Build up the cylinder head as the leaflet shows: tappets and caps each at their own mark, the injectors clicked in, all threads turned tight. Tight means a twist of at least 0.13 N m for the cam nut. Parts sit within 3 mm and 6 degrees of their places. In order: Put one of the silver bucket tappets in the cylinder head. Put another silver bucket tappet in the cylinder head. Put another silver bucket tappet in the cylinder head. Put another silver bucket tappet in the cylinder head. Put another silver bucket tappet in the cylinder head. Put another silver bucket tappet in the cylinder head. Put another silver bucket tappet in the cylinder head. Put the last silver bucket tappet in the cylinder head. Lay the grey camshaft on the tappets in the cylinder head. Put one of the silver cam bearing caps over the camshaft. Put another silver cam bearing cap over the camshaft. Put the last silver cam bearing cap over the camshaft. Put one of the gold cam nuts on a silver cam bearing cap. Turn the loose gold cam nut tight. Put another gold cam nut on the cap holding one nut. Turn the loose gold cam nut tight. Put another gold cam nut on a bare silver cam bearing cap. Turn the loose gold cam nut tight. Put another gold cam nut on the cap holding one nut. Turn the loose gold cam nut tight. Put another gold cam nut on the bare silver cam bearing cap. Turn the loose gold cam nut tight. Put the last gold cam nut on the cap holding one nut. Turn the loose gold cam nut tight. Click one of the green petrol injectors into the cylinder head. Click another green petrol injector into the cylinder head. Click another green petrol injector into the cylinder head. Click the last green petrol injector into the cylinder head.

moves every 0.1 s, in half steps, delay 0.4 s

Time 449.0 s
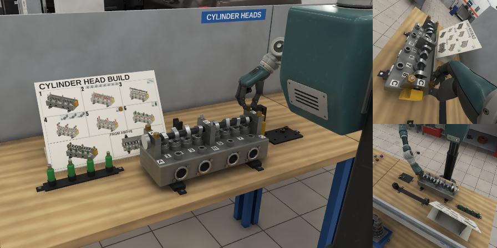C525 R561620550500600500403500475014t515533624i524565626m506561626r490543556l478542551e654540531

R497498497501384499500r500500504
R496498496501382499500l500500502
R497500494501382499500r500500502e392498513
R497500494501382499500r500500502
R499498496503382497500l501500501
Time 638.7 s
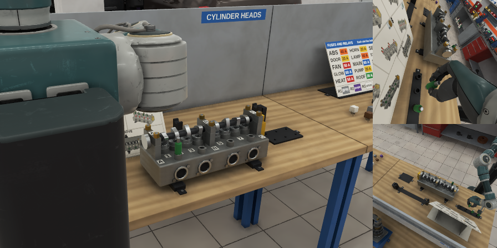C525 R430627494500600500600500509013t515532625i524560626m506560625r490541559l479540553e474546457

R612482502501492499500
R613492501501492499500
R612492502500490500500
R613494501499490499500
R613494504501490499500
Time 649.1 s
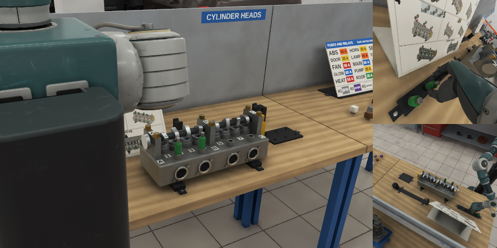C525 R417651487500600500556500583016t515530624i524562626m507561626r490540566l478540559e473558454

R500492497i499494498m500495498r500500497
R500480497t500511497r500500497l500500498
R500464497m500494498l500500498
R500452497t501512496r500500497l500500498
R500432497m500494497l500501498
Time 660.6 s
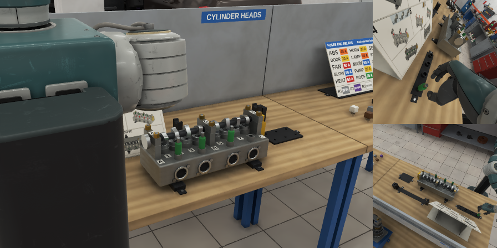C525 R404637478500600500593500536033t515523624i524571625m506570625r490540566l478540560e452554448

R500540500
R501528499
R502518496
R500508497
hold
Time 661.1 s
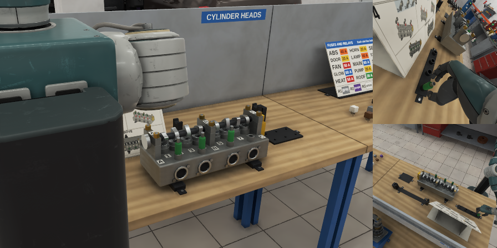C525 R403645480500600500593500536033t515523624i524571625m506570625r490540566l478540560e449560445

hold
hold
Rt500504500i500495500m500495500
hold
Rt500504500i500495500m500495500
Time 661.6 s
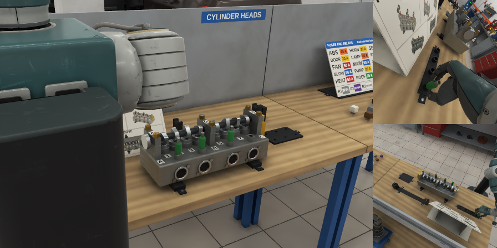C525 R404651480500600500593500536033t515523624i524571625m506570625r490540566l478540560e447563443

Rt500503500i500494500m500495500
Rt500503500i500495500m500495500
Rt500503500i500494500m500495500
Rt500504500i500494500m500494500
Rt500504500i500494500m500495500
R499498496t500501500i499498499m500499499
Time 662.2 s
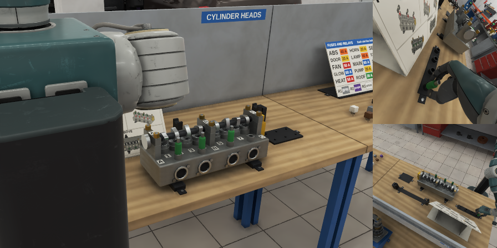C525 R404651480500600500593500536021t515527624i524564626m506564626r490540566l478540560e447563443

Rt501507498i499496498m500497498r500500499l501500499
Rt501514496i498494497m500495497r500500497l501500497
Rt502518494i498491497m500492496
R500492497r500500497
R500480497i498490497m499491496r500500497l500500498
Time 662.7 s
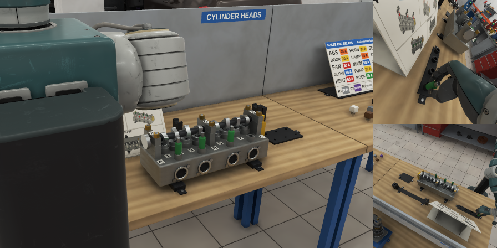C525 R404651480500600500593500536015t515529625i524559626m506559626r490540566l478540560e448563443

R500464497l500500498
R500452497r500500497l500500498
R500434497r500500497l501501498
R500412497
R500394497m500492497r500501498l500501498
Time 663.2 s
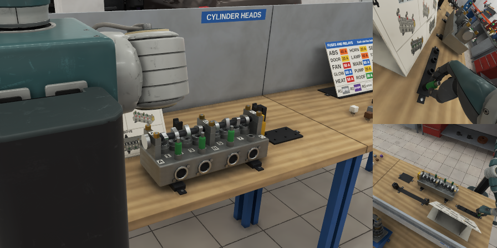C525 R404649480500600500593500536013t515531624i524559626m506559625r490540562l479540556e448562444

R502384496
R510382499
R523384501t501516495r499501498l500501498
R548398510e552426520
R573422517e564418519
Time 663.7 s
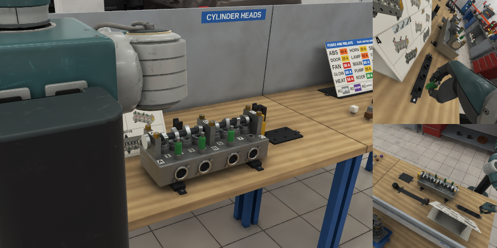C525 R403628480500600500593500536013t515531624i524559626m506558625r491540558l479541553e453550449

R595450523r500502499e581426517
R608474525e591452516
R614492528
R614498528
R614500528
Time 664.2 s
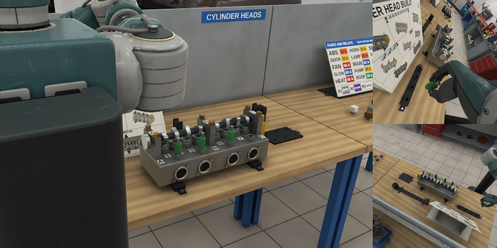C525 R412605482500600500593500536013t515531624i524559626m506558625r490541556l478542551e465531455

R612498527
R614500528
R614498528
R615500527501502499500
R614498528
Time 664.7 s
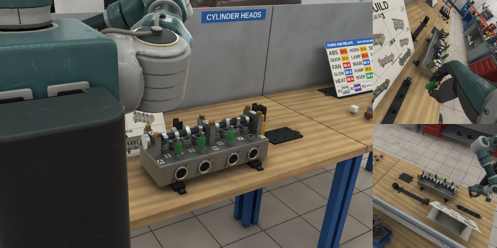C525 R444602490500600500593500536013t515531624i524559626m506558625r490543556l478542551e490524457

R614500528
R614498528
R612498527
R612500527
R614498528e574526462
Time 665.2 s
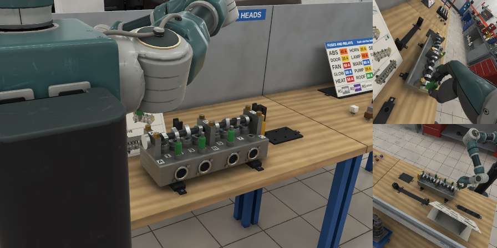C525 R470602497500600500594500535013t515531624i524559626m506558625r490543556l478542551e515524453

R614498528e571530459
R614500528e559526461
R614500528e551514461
R614498528e544516465
R614496528
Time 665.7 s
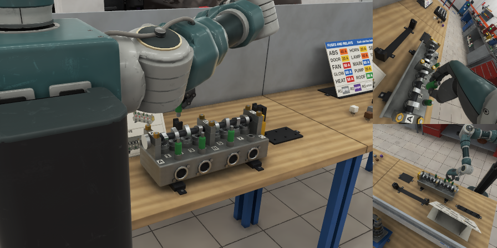C525 R502602505500600499594500535013t515531624i524559626m506558625r490543556l478542551e536528444

R615498527
R614500528
R612506527
R607518526
R588538521503502500500
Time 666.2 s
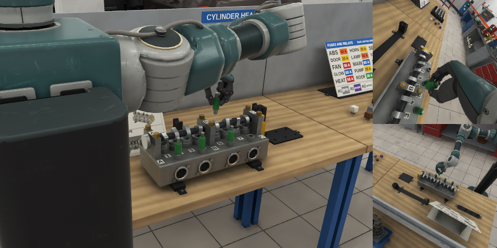C525 R528603512500600499594501535013t515531624i524559626m506558625r490543556l478542551e549533435

R560562515
R531572507
R511568500501500499500
R502552496
R499534496
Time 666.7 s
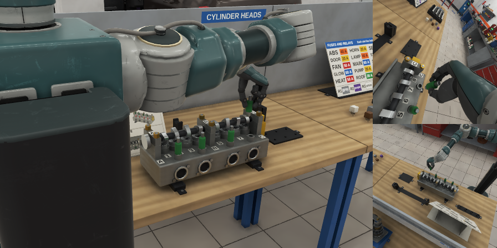C525 R558608520499600499594501535013t515531624i524559626m506558625r490543556l478542551e553536431

R497516497
R499506496
hold
hold
hold
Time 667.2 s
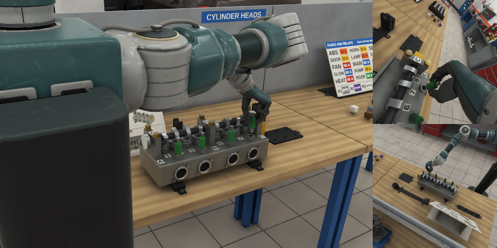C525 R561622520500600500594500535013t515531624i524559626m506558625r490543556l478542551e549539435

hold
hold
R496496496
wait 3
R500506497t501522492i498487495m499489494
R501514499t501523492m499488494
R501518499t502524492i498486495
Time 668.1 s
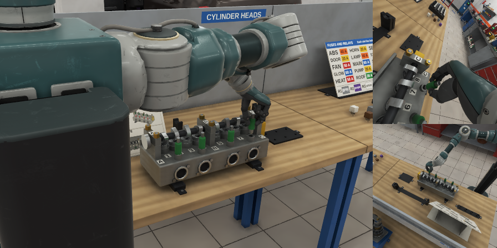C525 R560623520500600500594500535013t515531624i524559626m506558625r490543556l478542551e549539435

R500518497
R499516496
R499516496
R499516496
R499516496
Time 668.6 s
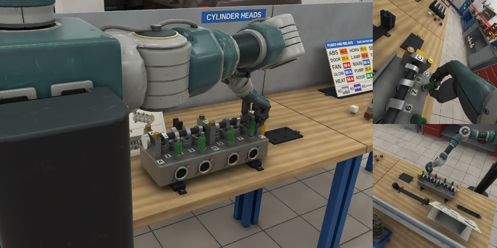C525 R561626521500600500594500535012t514531624i524558626m505558625r490543556l478542551e548540436

R499516496
R499520496
R499526496
R499528496
Rt504524491
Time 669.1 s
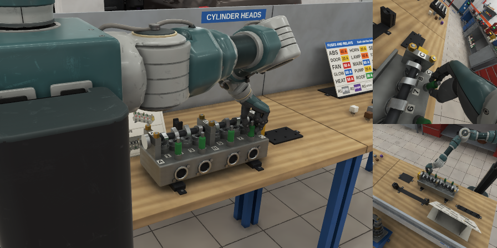C525 R561630521500600500594500535011t514532624i525558626m505558625r490543556l478542551e546541438

R499524496
hold
hold
hold
R497510494
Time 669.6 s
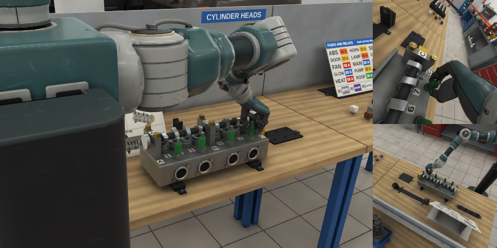C525 R561631521500600501594500534011t514532624i525558625m505557624r490543556l478542551e544542439

R497498494
R499492496
R497486494
R497486494
hold
hold
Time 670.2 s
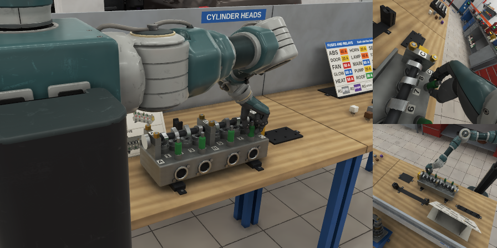C525 R561631521500600500594500535011t514531624i525558626m505557625r490543556l478542551e545542438

Rt501513496i498493497m500494497
R499486496t500499500i500499500m500499500
Ri500501500m500501500
R499484496t500499500i500502500m500502500
R497482494t500499500i500502500m500502500
R499476496t500498500i500502500m500503500
